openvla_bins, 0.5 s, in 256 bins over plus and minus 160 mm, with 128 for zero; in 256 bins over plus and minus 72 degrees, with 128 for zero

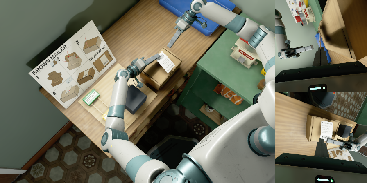R 181 -259 1229, -43 62 65, -49 44 -75, 0. L 110 -200 1249, 73 -49 47, -33 35 88, 0. Base. Camera 2069, 1 -36 -93

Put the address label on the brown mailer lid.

128 128 128 128 128 128 0 125 128 136 128 128 128 0 128 128 128
